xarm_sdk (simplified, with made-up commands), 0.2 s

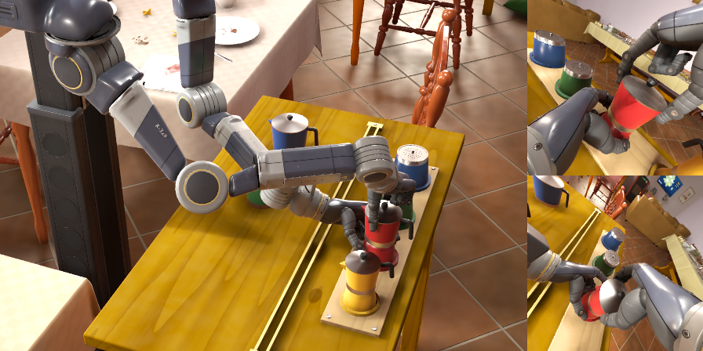R 588 -2 127, 1 1 -100, 18 98 1, 64, tips 15 7 124, 24 85 125, 6 86 126, -10 43 55, -22 42 51. L 587 1 43, 75 -46 -48, -52 -85 0, 66, tips 15 -5 124, 24 -87 125, 6 -86 125, -10 -40 66, -22 -39 59. Base. Camera 825 -1300 1159, -29 76 -59, 93 36 0
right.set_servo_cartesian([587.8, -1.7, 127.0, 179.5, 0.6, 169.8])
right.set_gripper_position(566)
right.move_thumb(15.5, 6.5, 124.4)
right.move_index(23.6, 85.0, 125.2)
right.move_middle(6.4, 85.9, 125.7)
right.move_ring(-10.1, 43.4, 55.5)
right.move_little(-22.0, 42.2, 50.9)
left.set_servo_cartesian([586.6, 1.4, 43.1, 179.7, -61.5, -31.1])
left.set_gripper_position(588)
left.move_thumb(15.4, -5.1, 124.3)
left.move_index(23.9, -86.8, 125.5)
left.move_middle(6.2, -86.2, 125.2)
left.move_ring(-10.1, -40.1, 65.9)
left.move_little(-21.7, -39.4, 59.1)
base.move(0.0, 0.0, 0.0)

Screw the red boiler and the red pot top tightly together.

right.set_servo_cartesian([587.2, -1.7, 128.7, 179.7, 0.1, 188.9])
right.set_gripper_position(437)
right.move_thumb(17.5, 51.3, 113.5)
right.move_index(21.8, 60.2, 121.3)
right.move_middle(5.8, 62.7, 120.2)
right.move_ring(-10.2, 43.6, 55.2)
right.move_little(-21.6, 42.2, 51.0)
left.set_servo_cartesian([586.2, 2.0, 43.1, 179.7, -61.4, -31.1])
left.set_gripper_position(544)
left.move_thumb(14.8, -4.8, 124.3)
left.move_index(23.9, -82.5, 125.5)
left.move_middle(6.2, -81.0, 125.2)
left.move_ring(-10.2, -40.0, 65.9)
left.move_little(-21.4, -39.3, 58.8)
base.move(0.1, -0.1, 0.0)
